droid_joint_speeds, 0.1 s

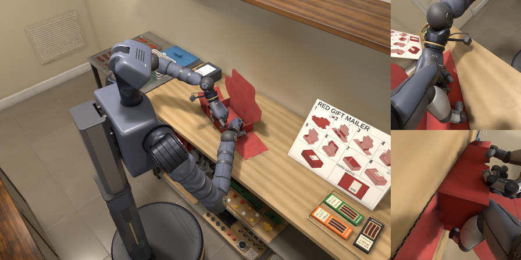R joints 21 17 -44 99 10 -37 -51, 589 -7 831, 85 -9 -52, 12 99 3, 0, tips 19 37 107, 19 50 108, 6 46 62, -10 43 56, -22 42 51. L joints 73 43 -92 100 98 -48 -39, 479 79 853, 0 0 -100, -5 100 0, 29, tips 16 -17 107, 16 -78 108, 6 -44 75, -10 -40 66, -22 -39 60. Torso joints 687. Base. Camera -198 -877 1975, 35 62 -70, 84 -53 -5

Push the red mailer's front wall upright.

[0.04, -0.11, -0.07, -0.06, -0.05, -0.01, -0.02, 1.00, 0.000, 0.000, 0.000, 0.000, 0.000, 0.000, 0.000, 0.000, 0.000, 0.000, 0.000, 0.000, 0.000, 0.000, 0.000, -0.03, 0.19, 0.00, 0.17, -0.09, 0.08, 0.11, 0.69, 0.000, 0.000, 0.000, 0.000, 0.000, 0.000, 0.000, 0.000, 0.000, 0.000, 0.000, 0.000, 0.000, 0.000, 0.000, 0.001, 0.007, 0.000, -0.09]
